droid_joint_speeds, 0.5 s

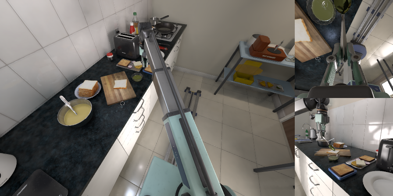R joints -39 107 183 183 1 -110 15, 647 497 191, -6 -2 -100, 41 -91 0, 11. Torso joints 586. Base. Camera 24 201 669, 57 25 -78, 41 -91 0

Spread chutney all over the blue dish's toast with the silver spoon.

[0.17, -0.03, 0.041, 0.041, 0.29, -0.07, 1.11, 1.00, 0.000, 0.000, 0.000, 0.000]
